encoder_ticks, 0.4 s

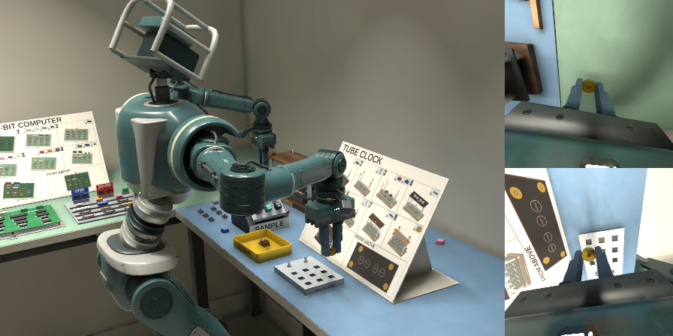R joints 83 107 -88 133 -92 85 -67, 259 -417 891, 0 0 -100, -100 -5 0, 23. L joints 101 55 -115 82 99 -76 16, 514 370 864, -1 1 -100, 15 99 0, 23. Torso joints 339. Base. Camera -531 -1579 1512, 44 85 -28, 88 -47 -5
2995,3260,1048,3558,1006,3020,1289,23,3201,2671,739,2977,3173,1184,2226,23,339,0,0,2048

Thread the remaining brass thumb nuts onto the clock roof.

3056,2984,1128,3565,1086,3135,1198,14,3254,2631,725,2992,3207,1157,2638,14,340,0,0,2048
